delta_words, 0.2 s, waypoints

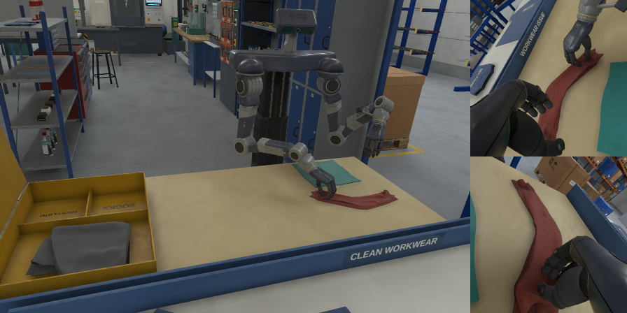R 447 789 1363, 16 98 -7, 90 -18 -41, 12, tips 15 33 124, 21 61 125, 4 60 126, -13 61 122, -28 63 109. L 655 628 1494, 0 100 0, 47 0 88, 50, tips 15 -14 124, 21 -79 125, 4 -79 125, -13 -80 121, -28 -82 110. Base. Camera 809, 2 41 91, 100 -4 0

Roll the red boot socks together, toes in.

R left 12 down 3 near 6 ccw 1 open 5t499496501i500499501m500500500r500500500l500500500 L right 0 open 1t500500500i500500500m500500500r500500500l500500500
